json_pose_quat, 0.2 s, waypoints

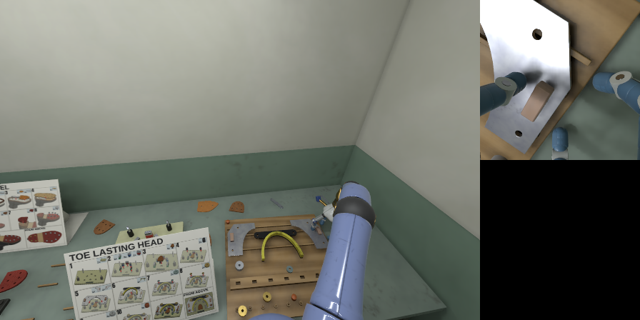R 535 -340 28, 2 27 -96, -8 -96 -27, 73, tips 0 -45 147, 38 22 147, -38 22 147. Base. Camera 28 136 808, 82 -14 -56, -16 -99 0
{"arm": {"position": [0.535, -0.340, 0.028], "rotation": [0.135, -0.990, 0.040, -0.003], "gripper": 0.073, "thumb": [0.000, -0.045, 0.147], "index": [0.038, 0.022, 0.147], "middle": [-0.038, 0.022, 0.147]}, "base": [0.000, 0.000, 0.000]}

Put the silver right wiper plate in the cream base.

{"arm": {"position": [0.535, -0.341, 0.026], "rotation": [0.133, -0.990, 0.036, -0.003], "gripper": 0.045, "thumb": [0.000, -0.030, 0.147], "index": [0.025, 0.015, 0.147], "middle": [-0.026, 0.015, 0.147]}}
